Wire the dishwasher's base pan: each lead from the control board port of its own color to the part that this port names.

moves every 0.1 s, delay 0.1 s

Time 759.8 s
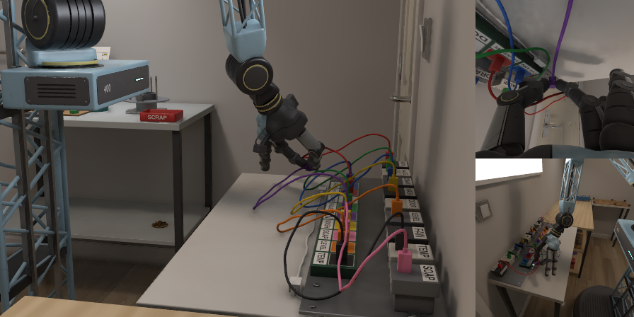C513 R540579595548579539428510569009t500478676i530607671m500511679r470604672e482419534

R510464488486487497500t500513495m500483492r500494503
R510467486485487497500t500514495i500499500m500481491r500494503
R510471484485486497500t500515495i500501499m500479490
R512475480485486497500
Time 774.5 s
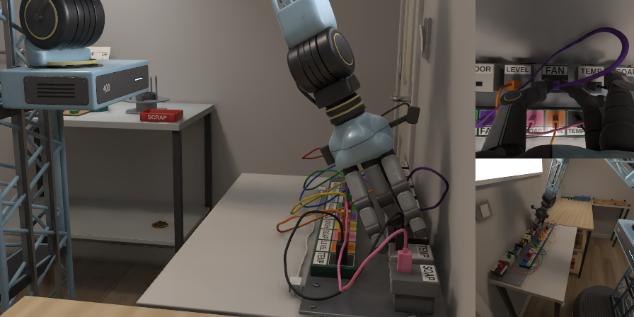C513 R566578488546588489478500403006t500486674i530599675m500516677r470600675e492422545

hold
R501510500501500501500
R501507500
R501504500
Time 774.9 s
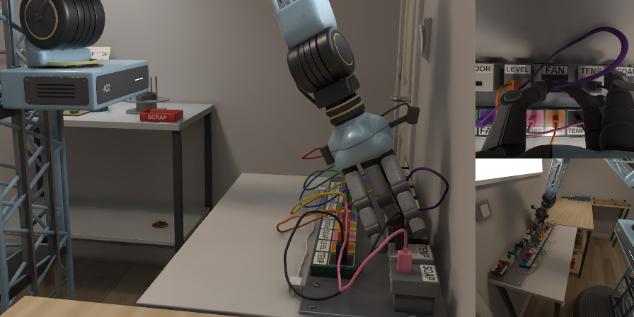C513 R565578488546588489478500403006t500486674i530599675m500516677r470599675e492422546

R500501500
R500500500
R500499500
hold
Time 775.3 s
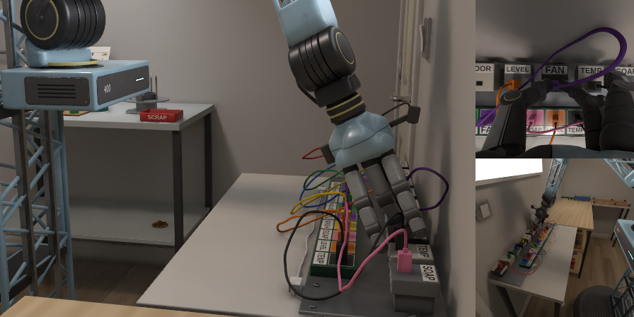C513 R565577488546588489478500403007t500486675i530599675m500515677r470599675e492422546

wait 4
Rt500516493m500475489
R500499500t500500499m500499500
Rt500499500m500501500
hold
Rt500500499
Rm500500499
Rt500495500i500502499m500504500r500502499
Rt500490500i500513492m500508500r500513492
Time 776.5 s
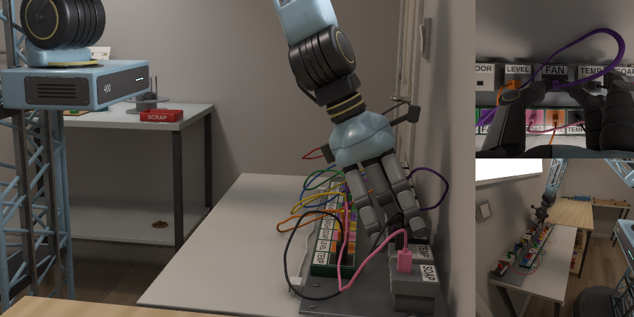C513 R565577488546588490478500403012t500483675i530599675m500518678r470599675e492421546

Rt500489501i500518488r500519488
Rt500493501i500518488m500504501r500518487
Rt500498501i500512491r500512491
Ri500509492r500508493
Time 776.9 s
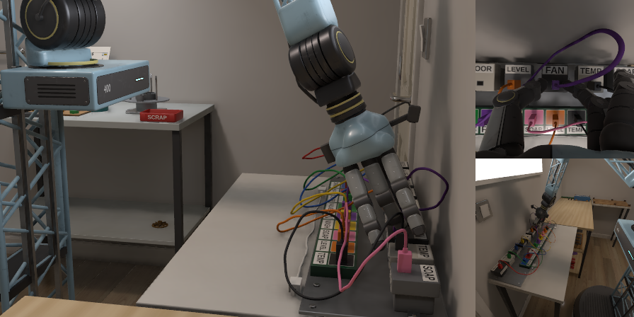C513 R565577488546588490478500403028t500473675i530615665m500525678r470615665e492421546

R500499500i500506495m500499500r500506495
R499497501
R497492501i500502498
R494487501
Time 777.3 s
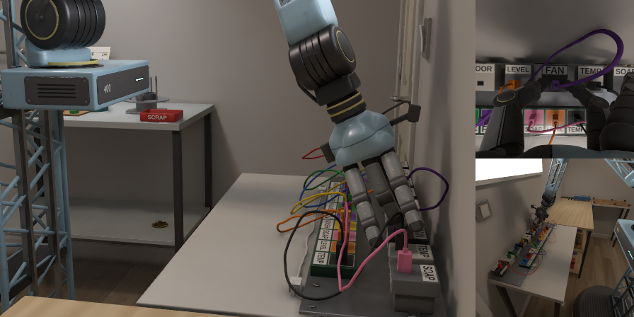C513 R565577488546588490478500403028t500474676i530624657m500525678r470624657e491421546

R492480501
R490473502
R489466503i500503497
R490460502i500503497
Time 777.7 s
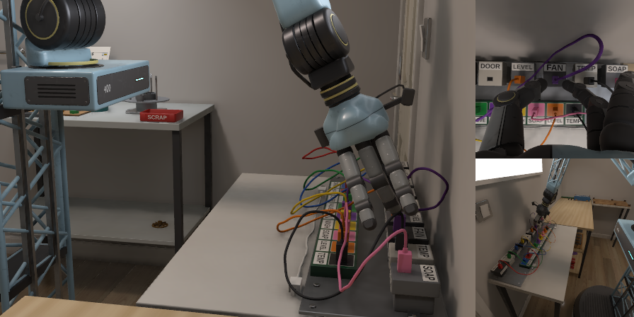C513 R562569489546588490478500403028t500474676i530620661m500525678r470625657e487415550

R488457502i500503497
R483456504i500503497
R476457505i500503497
R468460507i500503497
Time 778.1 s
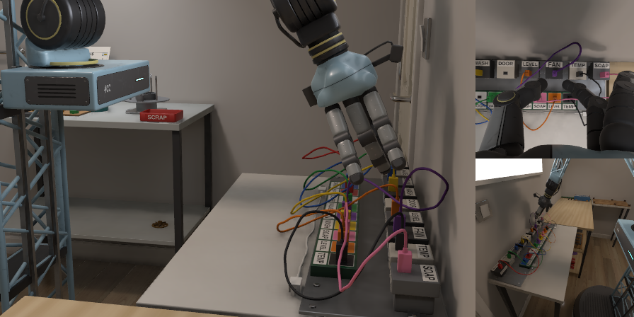C513 R557552490546588490478500403028t500474676i530618663m500525678r470625657e478404558

R462464508
R459465508i500505496
R458465508i500506495
R458466509
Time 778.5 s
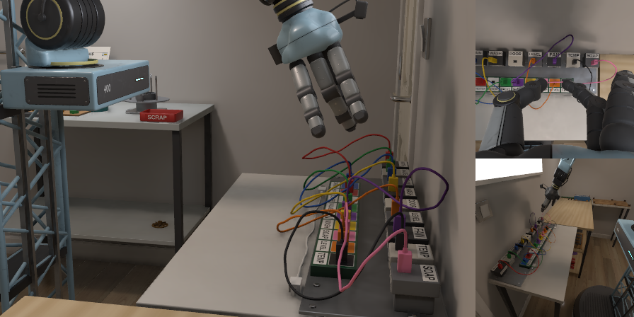C513 R544538493546588489478500403028t500474676i530615665m500525678r470625657e463392565

R460468508i500505496
R465471507i500505496
R473477506i500505496
R482485503i500503497
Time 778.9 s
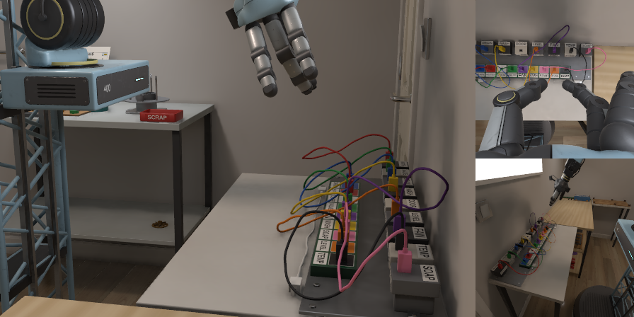C513 R525522496546588489477500403028t500474676i530621660m500525678r470625657e445383573

R490492501
hold
hold
hold
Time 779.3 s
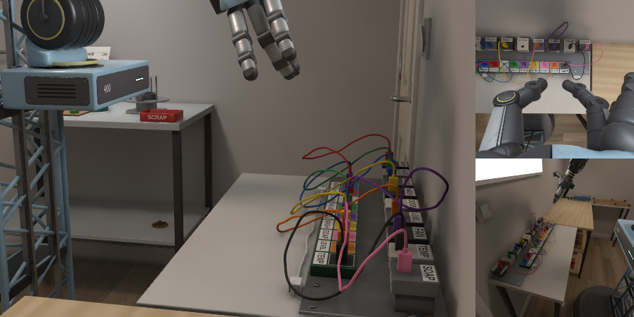C513 R520518497546588490477500403028t500474676i530624657m500525678r470625657e438381575

hold
R501501501
R502502502
R504504504501500500500
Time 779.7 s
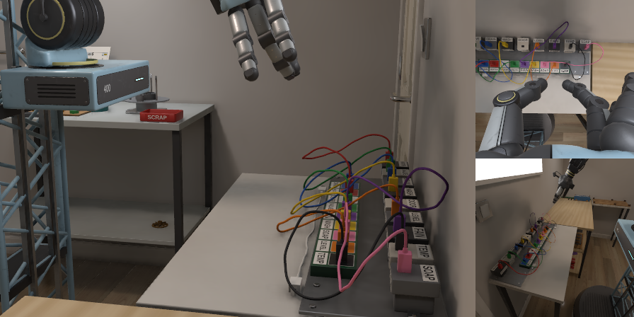C513 R520518497545588490478500403028t500474676i530624657m500525678r470625657e439381575

R506506505501501500500
R508508506502502500500
R510509507502502500500
R511511508502502499500
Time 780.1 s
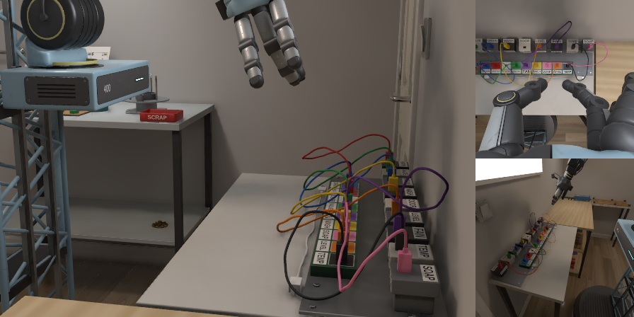C513 R523521500545589491476502403028t500474676i530624657m500525678r470625657e441381575

R512513510502502499500e509503494
R512515512503503500500e509504492
R514517513504503500500e511505492
R515518515504503499500e512506492
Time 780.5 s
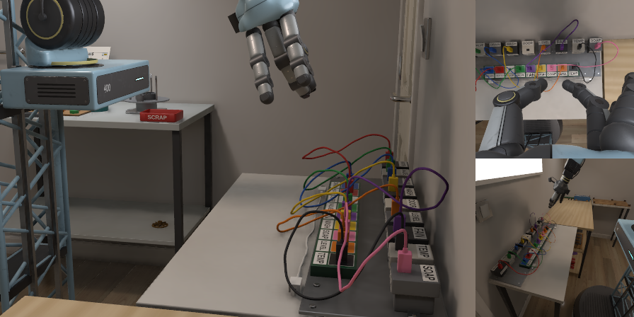C513 R528527504545589493473506404028t500474676i530624657m500525678r470625657e445383573

R516520517504504499500e513506491
R515521519505504500500e514507490
R516523521505505500500e514508489
R517524523506505500500e514509488
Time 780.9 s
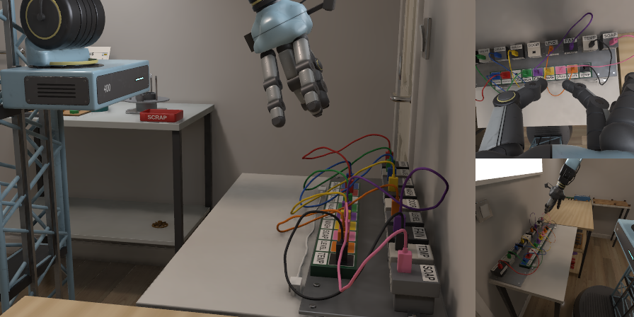C513 R535535511545589496468512406028t500474676i530624657m500525678r470625657e451386569

R516525525506505500500e515509487
R516525526507506500500e515510485
R515526528508506500500e514510484
R514526530508506500500e514512483
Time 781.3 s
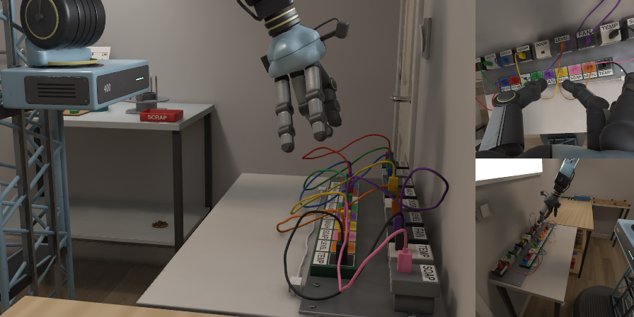C513 R542546522545590501459521411028t500474676i530624657m500525678r470625657e457389564

R513526532508507500500e513512482
R513525535509508501500e513513481
R512525536510508501500e513514480
R511523537510508501500e512514479
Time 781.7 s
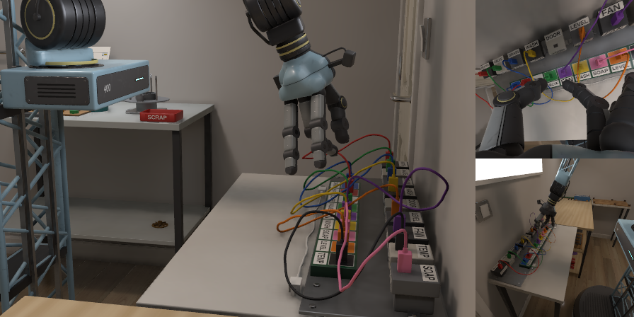C513 R546556534544590506451529418028t500474676i530624657m500525678r470625657e463395557

R509521540511508502500e511515478
R508519541511508502500e509515477
R508517541511508502500e508516476
R507514542511508502500e507516476
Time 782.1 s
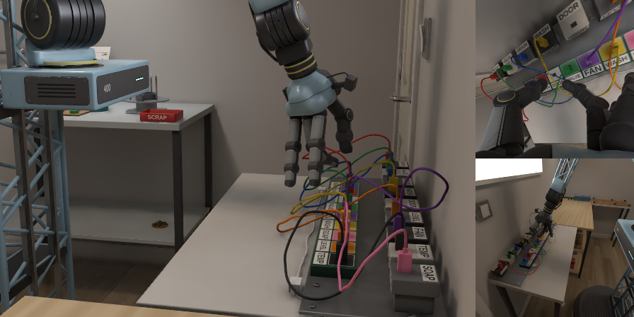C513 R551566553542589515440540431028t500474676i530624657m500525678r470625657e468401548

R506511543512509503500e506516475
R505508544513509503500e505517475
R504505543513509504500e504518474
R502504542513509504500e503519472
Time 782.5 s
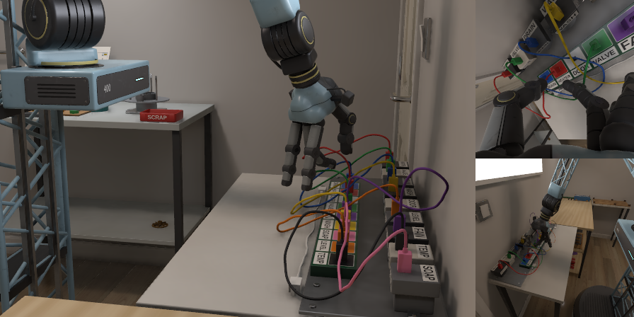C513 R553570571541588525430548447028t500474676i530624657m500525678r470625657e471408539

R500502540514510504500e502522469
R498502539516510505500e500525466
R497500540518511506500
R497497534517510506500
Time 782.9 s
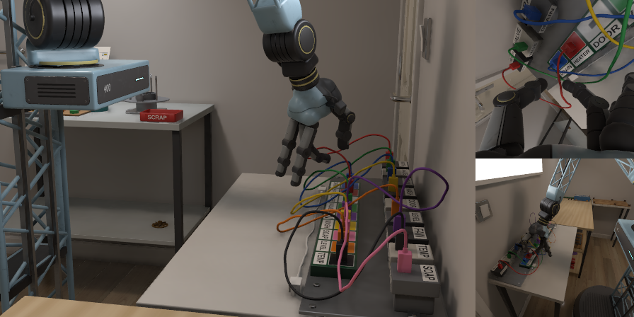C513 R553571588539585536420551468028t500474676i530624657m500525678r470625657e472415528

R498494528515509505500
R499492524514509505500
R500490519513509506500
R502490511511510508500
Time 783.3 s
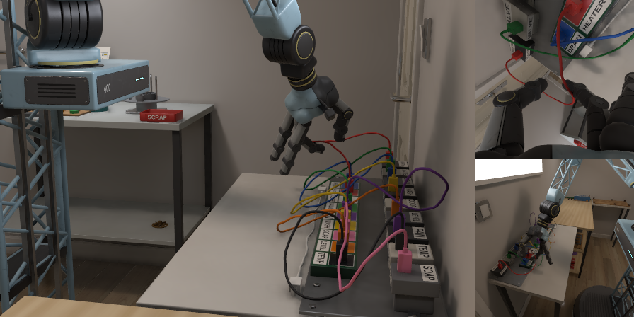C513 R553568599538579547413548489028t500474676i530624657m500525678r470625657e471425516

R503491499508511510500
R502494492505510511500
R500495488502508511500
R499496487501507511500
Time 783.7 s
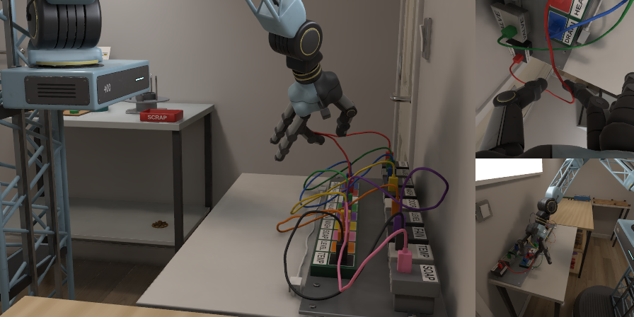C513 R553565598534580549407535507028t500474676i530624657m500525678r470625657e466434504

R498496489500506511500
R497496490500505510500
R496495490501504509500e495504494
R495494492501503509500e495505494
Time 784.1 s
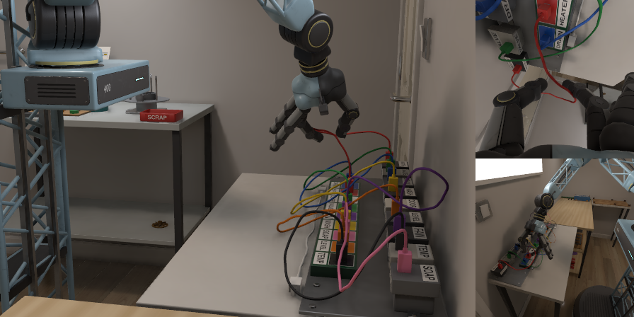C513 R552563593526584547403521516028t500474676i530624657m500525678r470625657e463438499

R496494493501503508500e495505494
R496494495501502507500e496505495
R496494496502502506500
R496495497502502505500
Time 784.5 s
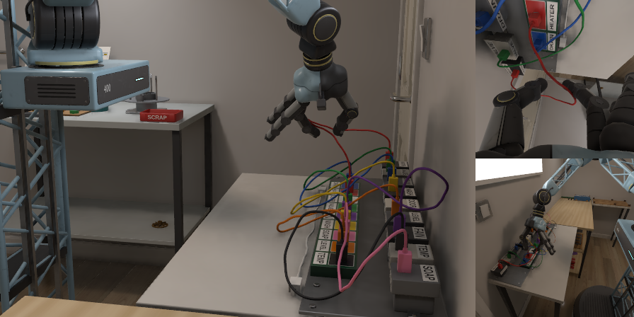C513 R550561591518586548402509520028t500474676i530624657m500525678r470625657e461440497

R497496497501501504500
R497496498500501504500
R498497499501501503500
hold
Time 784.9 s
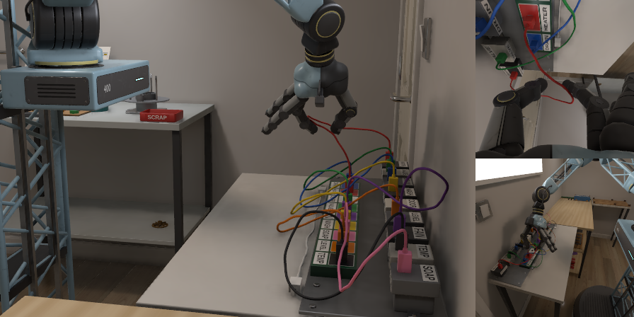C513 R549559590514586549403503522028t500474676i530624657m500525678r470625657e460441495

hold
hold
R497499501
R494499501
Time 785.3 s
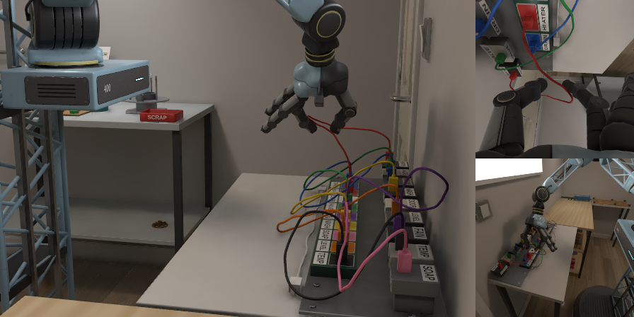C513 R548559590513586549403502522028t500474676i530624657m500525678r470625657e459441495

R489499502
R485500503
R478500504
R472502506
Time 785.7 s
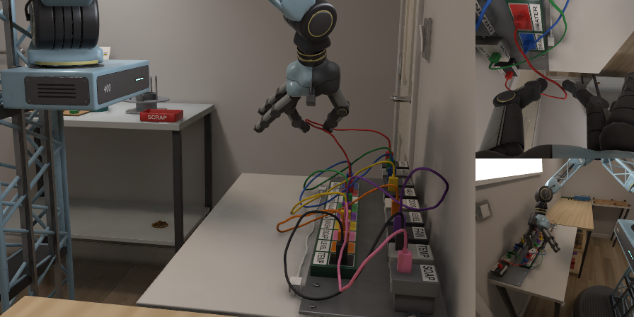C513 R543559591514586549403503522028t500474676i530624657m500525678r470625657e457439495

R467505507500500501500
R464509507
R466517506
R470525506
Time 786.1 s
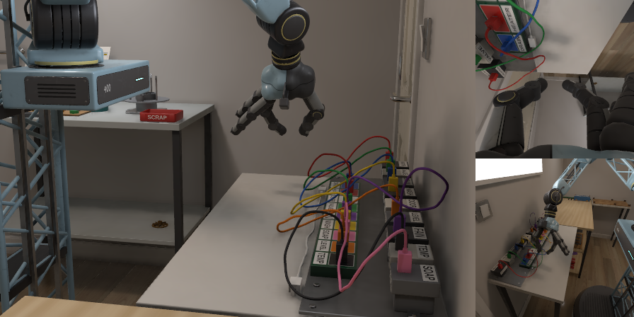C513 R531561593513586549403502523028t500474676i530624657m500525678r470625657e452434496

R478534505
R485540504
R495540501
R505535499
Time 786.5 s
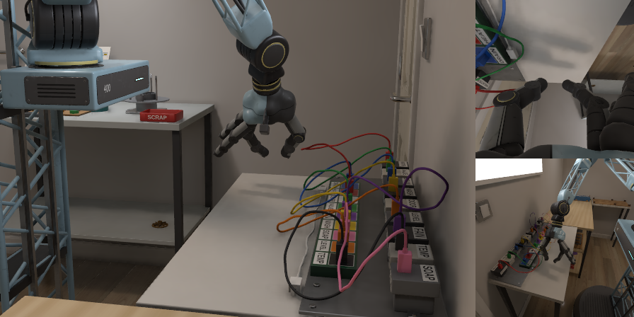C513 R521576595513586550403502522028t500474676i530624657m500525678r470625657e457436497

R518524496e523516503
R529514494e517518499
R538507492
R542504491
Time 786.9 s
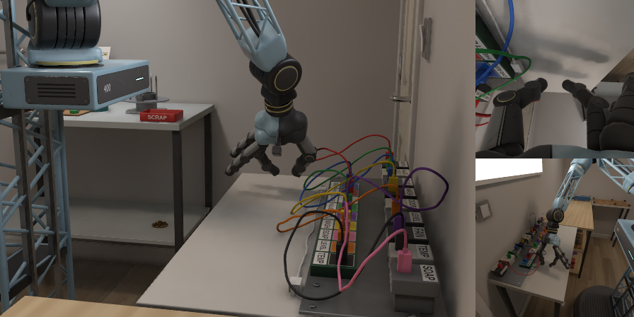C513 R528585594513586550403502522028t500474676i530624657m500525678r470625657e466444497

R541501491
R535501493
R525500495500500499500
R516500497
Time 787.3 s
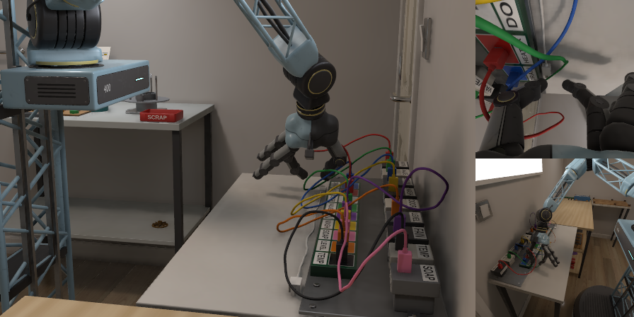C513 R546586590512586550402501522028t500474676i530624657m500525678r470625657e470454494

R507500499t500499500
hold
hold
hold
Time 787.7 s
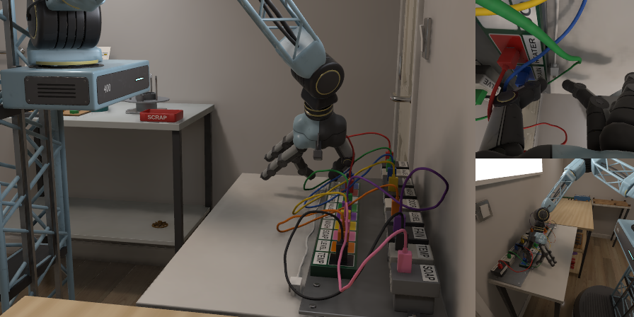C513 R548586590513586550402502522028t500473676i530624657m500525678r470625657e471456494

hold
hold
hold
hold
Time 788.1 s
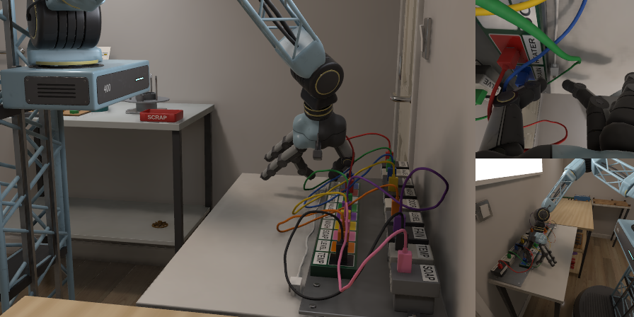C513 R548586590513586550403502522028t500473676i530624657m500525678r470625657e471456494

hold
Rt500500499
hold
hold
